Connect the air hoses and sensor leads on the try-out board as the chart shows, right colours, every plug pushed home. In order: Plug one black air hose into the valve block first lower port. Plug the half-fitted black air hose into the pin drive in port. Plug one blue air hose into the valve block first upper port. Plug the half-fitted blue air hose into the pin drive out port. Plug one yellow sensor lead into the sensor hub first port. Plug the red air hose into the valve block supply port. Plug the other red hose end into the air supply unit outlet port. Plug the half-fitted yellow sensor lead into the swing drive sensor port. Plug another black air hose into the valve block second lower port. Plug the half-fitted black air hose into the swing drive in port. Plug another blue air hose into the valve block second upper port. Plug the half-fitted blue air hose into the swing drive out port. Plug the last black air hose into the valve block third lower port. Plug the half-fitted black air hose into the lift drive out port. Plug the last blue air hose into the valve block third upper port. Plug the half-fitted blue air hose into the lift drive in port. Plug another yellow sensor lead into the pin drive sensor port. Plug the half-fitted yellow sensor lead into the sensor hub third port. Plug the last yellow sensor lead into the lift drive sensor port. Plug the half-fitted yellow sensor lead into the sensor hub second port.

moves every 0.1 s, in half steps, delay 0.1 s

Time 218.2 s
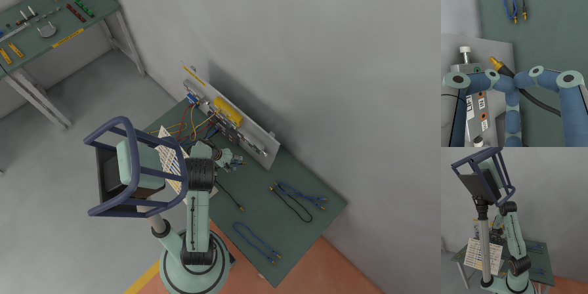C565 R509823383564576508424565498002t500492630i510502633m492502634e474706324

R471554583515472504500
R474562578515470506500
R475566574515468506500
R476568572515466506500
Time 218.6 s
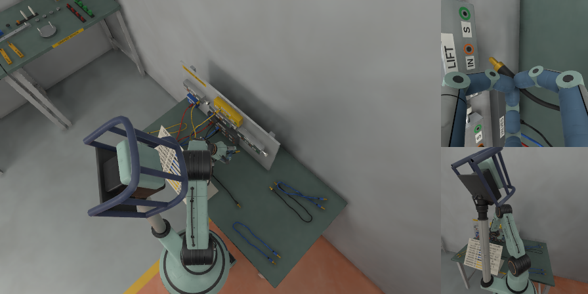C565 R502836401558576530423563488002t500492630i509502634m492502634e473715335

R475570568512466508500
R474574565510466509500
R472574563511466507500
R474568557509466505500
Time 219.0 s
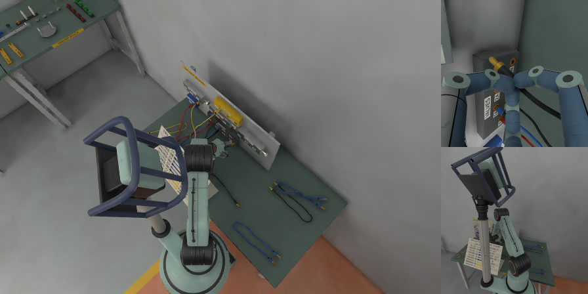C565 R496851416545576548425561474001t500492630i509502634m492502634e474726345

R475562551508470502500
R478554544508474502500
R478546535508478502500
R482536526508482502500
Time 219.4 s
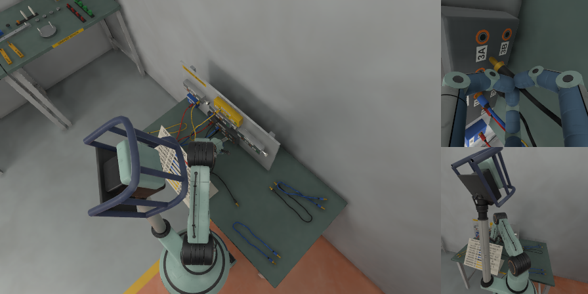C565 R490863426534573559431562463001t500492630i509502634m492502634e474737352

R487528517505486504500
R490520512503490503500
R494514507
R497508503502498501500
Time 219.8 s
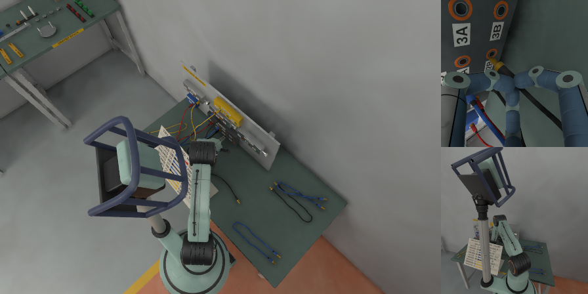C565 R488867429528572563433562459001t500492630i509502634m492502634e475742354

hold
hold
hold
hold
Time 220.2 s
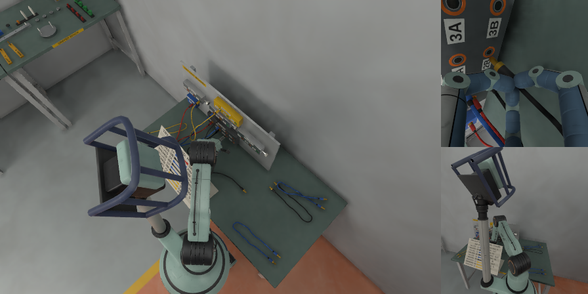C565 R488868429528572564433562459001t500492630i509502634m492502634e475742355

hold
hold
hold
hold
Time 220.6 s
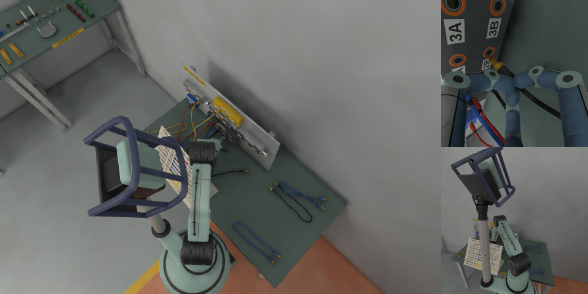C565 R488868429528572564433562459001t500492630i509502634m492502634e475742355

hold
hold
R504500501497498503500
R505500504493496509500
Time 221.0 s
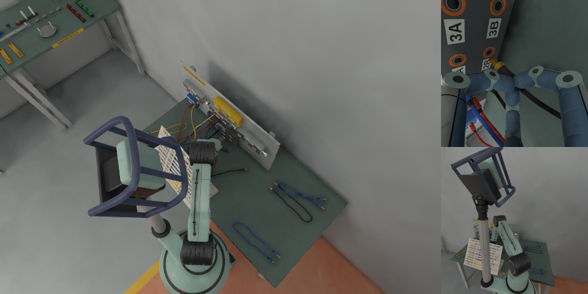C565 R488868429528572563433562459001t500492630i509502634m492502634e475742355

R507500504491496510500
R507500504492498508500
R505500504496498505500
R502500501
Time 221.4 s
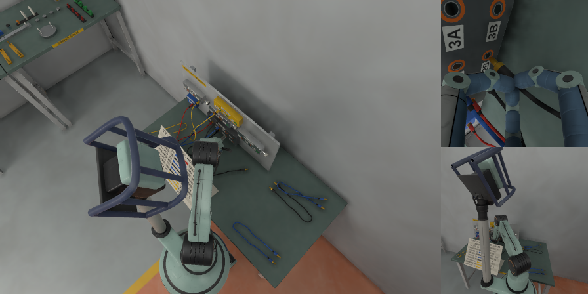C565 R489868430522577560430555454001t500492630i509502634m492502634e478741354

hold
hold
R501500502
R503498505500502500500
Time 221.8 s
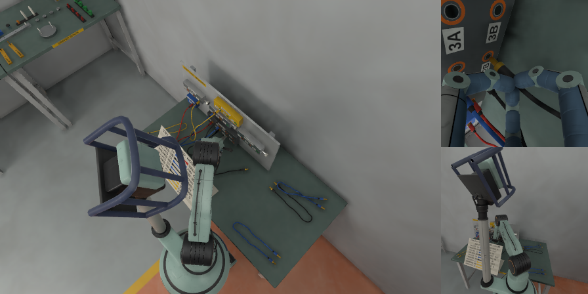C565 R489868430521577560430555454001t500492630i509502634m492502634e479741354

R505498505
R506500508
R511500511503502497500
R515500513508504492500
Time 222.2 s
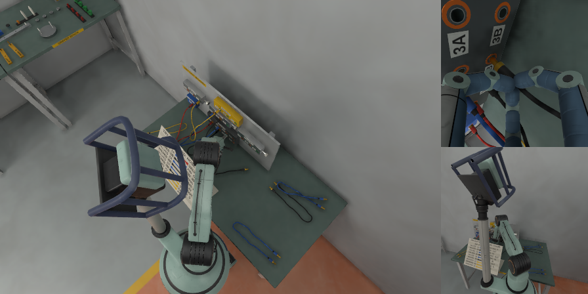C565 R491868432523576561430556456001t500492630i509503634m492502634e479742354

R518498517512508487500
R521498520514508485500t500504498
R523498521
R523498521505504495500
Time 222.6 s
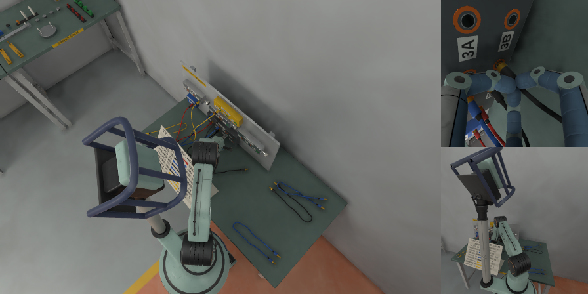C565 R493868434530570565433564462001t500493630i509505634m492504634e477745356

R518498517m516492489
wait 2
R517500515
R515500514
R508500508
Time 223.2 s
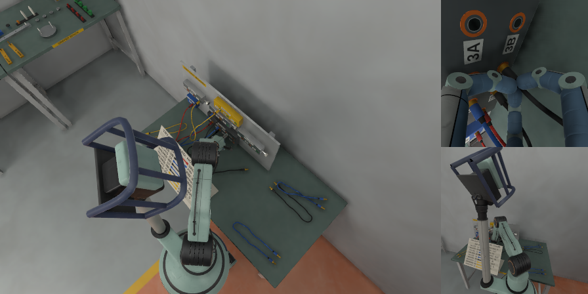C565 R493867434531569565434565463002t500494629i510506633m491505634e477745356

R501500502
R498500499
R501498498m515492489
Rt500499500i491496493m510496492
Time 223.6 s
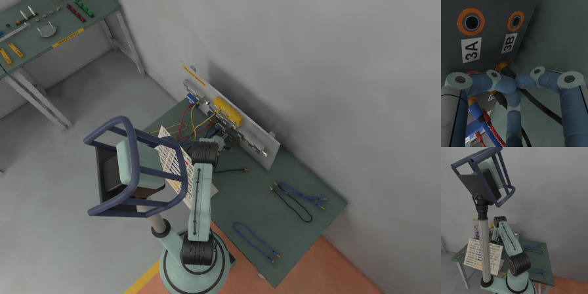C565 R493868434532569565433565464001t500493630i509504634m492503635e477745356

R502498501t500493501i500502496m500502496
Rt500488503i507506499m492506498
Ri508506499m491507498
Ri507505501m491506500
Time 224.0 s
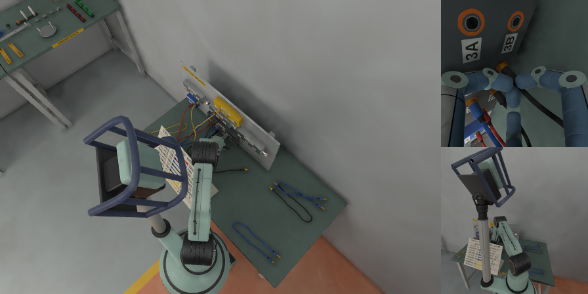C565 R493867434532569565433565464016t500483632i514508632m487507632e477745356

Rt500498500i503502500m496503500
Rm499501501
hold
R499494496
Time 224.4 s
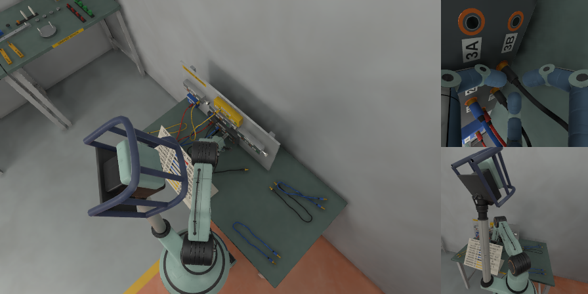C565 R493867434532569565433565464023t500481632i517510632m483510633e476745356

R496488491
R495480486
R495474482
R494470478
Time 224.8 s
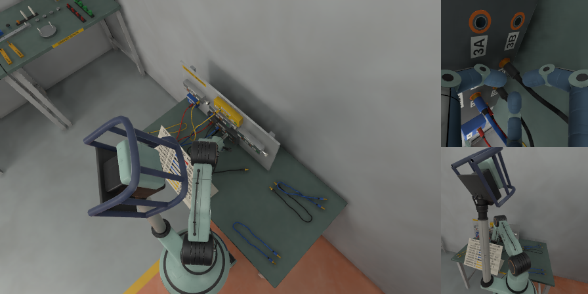C565 R492863431532569565433565464023t500481632i517510632m483510633e476740354

R493472479
R495482486
hold
hold
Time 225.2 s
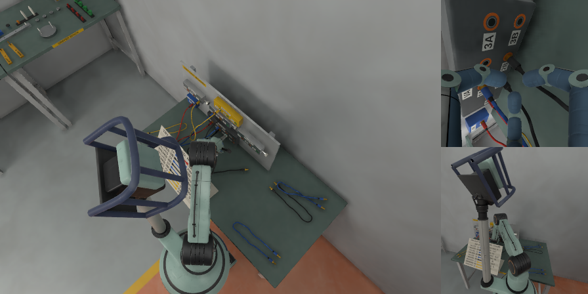C565 R491859428532569565433565464023t500481632i517510632m483510633e475736352

hold
R508478494500494494500
R516456488498490485500
R524434482498488477500
R526420480499486473500
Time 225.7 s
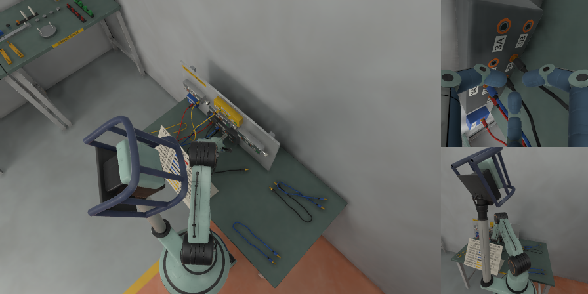C565 R493853426534567566441570460023t500481632i517510632m483510633e476730347

R526406482500486471500
R526400482502486471500
R523396484505488474500
R521398485506492477500
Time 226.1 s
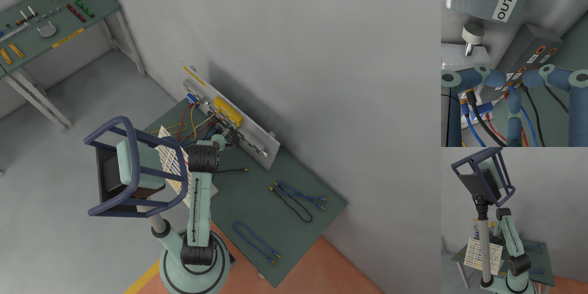C565 R499832423539558571461581455023t500481632i517510632m483510633e478716336

R521396485508494477500
R522396487510496480500
R527398491511498482500
R534402497513500485500
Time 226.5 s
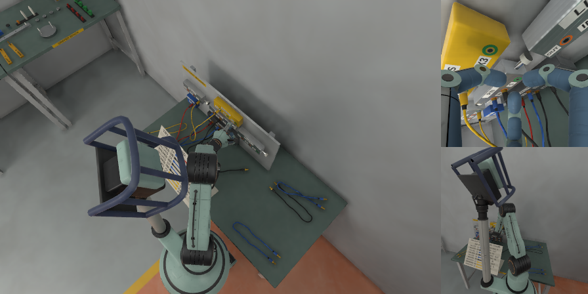C565 R504809420544547577476588459023t500481632i517510632m483510633e478705322

R542404505513502485500
R551408512513504483500
R559416520513506483500
R569424529513508485500
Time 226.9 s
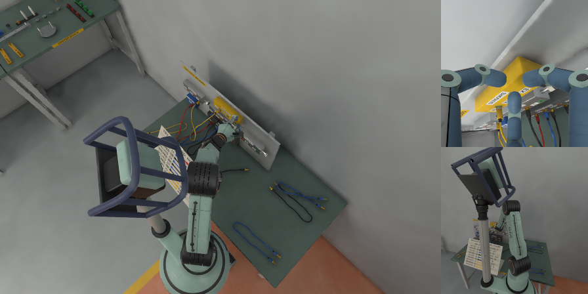C565 R516786422551532580488594469023t500481632i517510632m483510633e480700314

R575436535513510489500
R582446541514512494500
R587464547517516498500
R588480549520516501500
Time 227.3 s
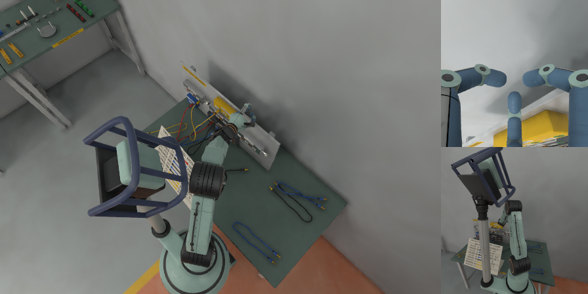C565 R531774430558523578491597478023t500481632i517510632m483510633e485703317

R584494550522516504500
R576502546520514503500
R566504539516510500500
R552504529513508497500
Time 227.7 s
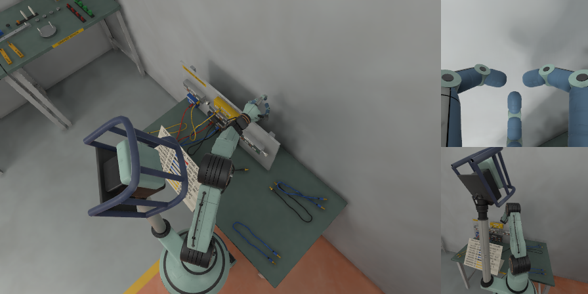C565 R550773440566513574487599494023t500481632i517510632m483510633e491712328

R538502521509506496500
R525500515505504495500
R512498508
R504500501
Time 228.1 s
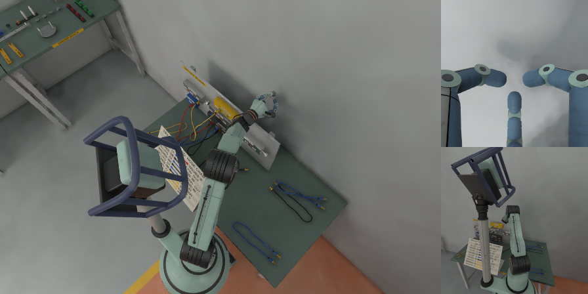C565 R557772444569507572489599500023t500481632i517510632m483510633e493716332

hold
hold
hold
B499503500
B498508500
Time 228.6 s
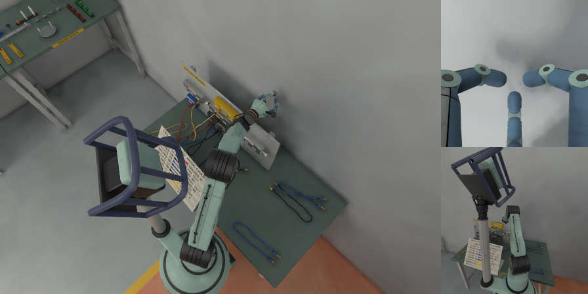C565 R557772444569507572489599500023t500481632i517510632m483510633e493716332

B496513500
B494519500
B493524499
B492528499
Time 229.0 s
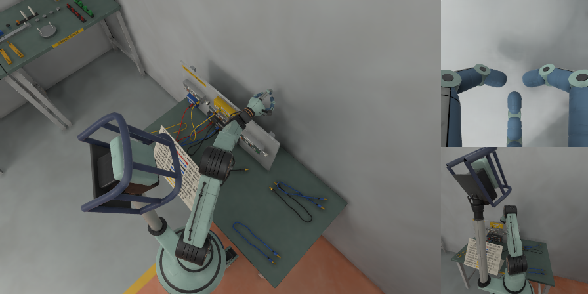C565 R549772449570507571490599500023t500481632i517510632m483510633e486716336

B491531500
B490534500
B489536499
B489537499
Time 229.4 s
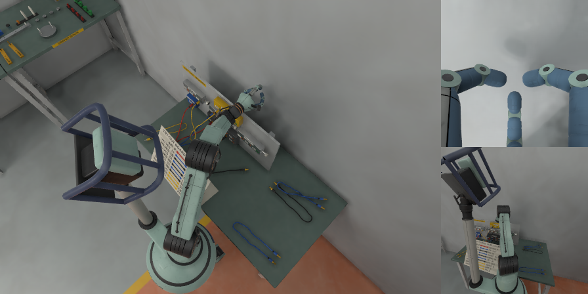C565 R538772456570507571490599500023t500481632i517510632m483510633e473716343

B489536500
B489534500
B490532499
B491531499
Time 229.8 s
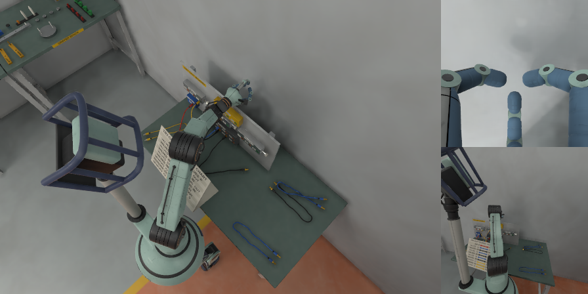C565 R522772464570507571490599500023t500481632i517510632m483510633e459716351

B492527500
B493522500
B495518500
B497513500
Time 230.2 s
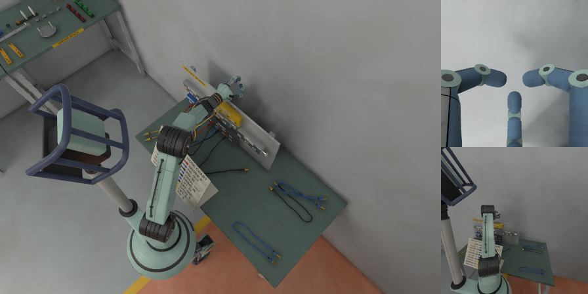C565 R514772468570507571490599500023t500481632i517510632m483510633e450716356

B498507500
hold
R503500497
hold
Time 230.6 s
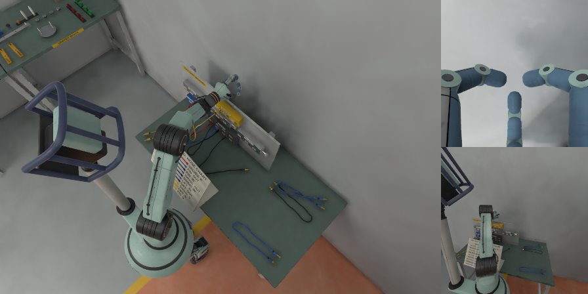C565 R513772469570507571490599500023t500481632i517510632m483510633e449716357

hold
hold
hold
hold
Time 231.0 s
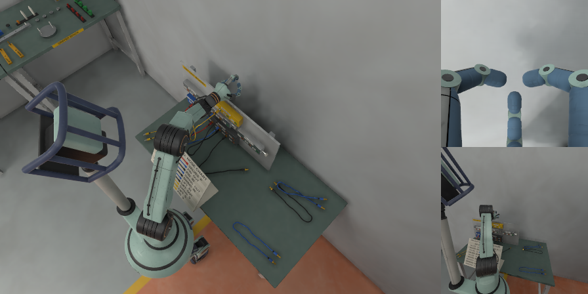C565 R513773469570507571490599500023t500481632i517510632m483510633e449716357

R493498479492500498500
R487496457484498498500
R479500434482500504500
R473510418485504510500
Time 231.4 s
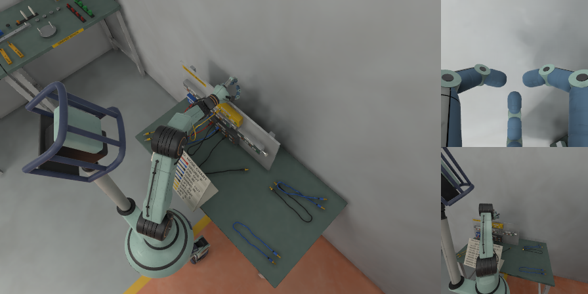C565 R509773458570515570489599490023t500481632i517510632m483510633e447710350

R470524411489508518500
R471538409491512525500
R477552411493514525500
R482560414493516525500
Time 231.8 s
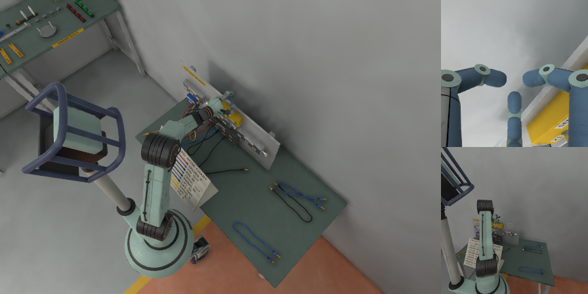C565 R504780441571529564474596486023t500481632i517510632m483510633e443702339

R490570421491518525500
R497578429490518522500
R505586437488518522500
R509588442487518519500
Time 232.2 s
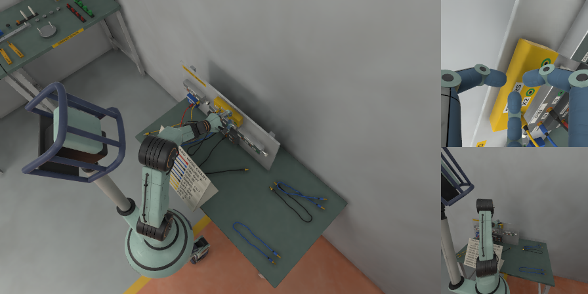C565 R503800423572547551455588484023t500481632i517510632m483510633e443701338

R515594446487518519500
R517594453487516517500
R520596456485516517500
R522596458487516517500
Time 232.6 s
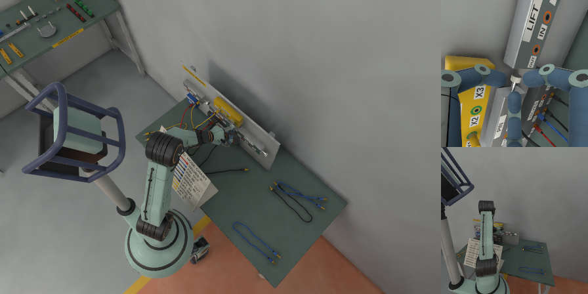C565 R507818413571559539443581482023t500481632i517510632m483510633e448707345

R524596459488516515500
R524596459488516515500
R523594461489516516500
R521594460490516514500
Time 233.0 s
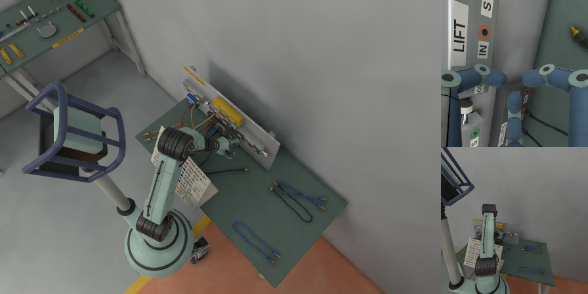C565 R512840404568569525432572483023t500481632i517510632m483510633e456716354

R522596458490516514500
R521594460492516514500
R519590460492518512500
R517584461494516513500
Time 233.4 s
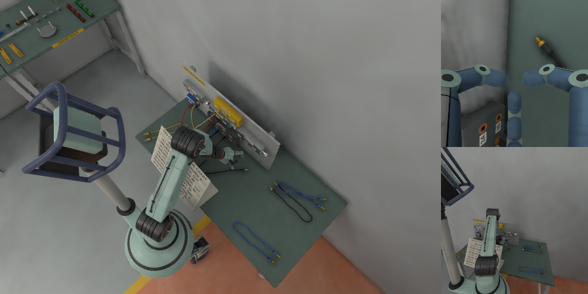C565 R516861394562577511424563488023t500481632i517510632m483510633e465729361

R515568469497514512500
R513554475498512508500
R509540484498508506500
R505526489499504504500
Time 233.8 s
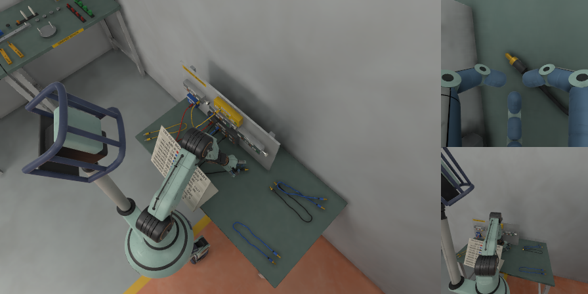C565 R519873389558581505419558494023t500481632i517510632m483510633e471738364

R502514492499502502500
hold
hold
hold
R509506506500502500500
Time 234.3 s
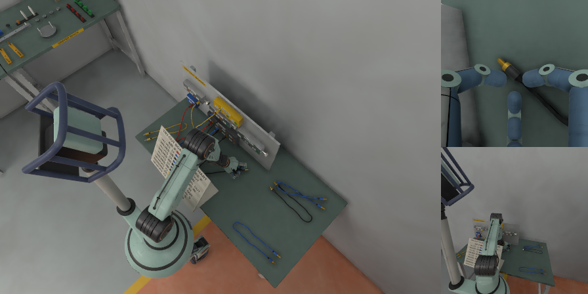C565 R519875388557582504418557494023t500481632i517510632m483510633e471739364

R516514511500504500500
R511518507
R504518501
R500518500
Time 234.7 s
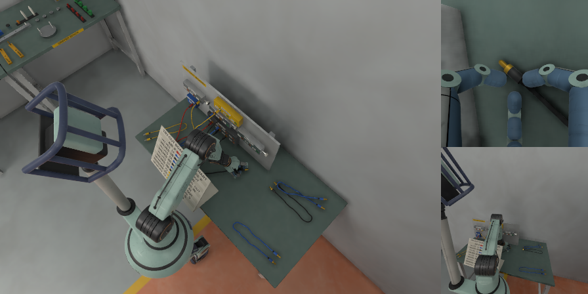C565 R521878389557582503418557496023t500481632i517510632m483510633e473743365

R500516500
R500510500
hold
Ri500501501
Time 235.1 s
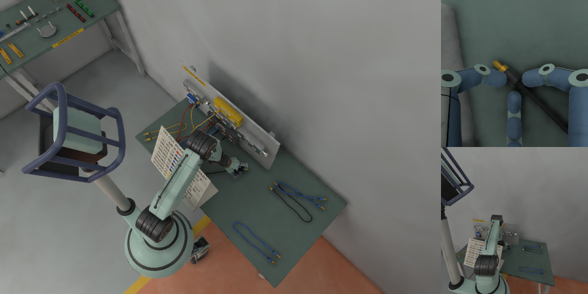C565 R521880389557582503418557496022t500481632i517509632m483509632e473745366

hold
R502506501
R504512499i500502501
R506516500t500505500i496499501m504499500
R506516500
R508516500t500505500i496500501
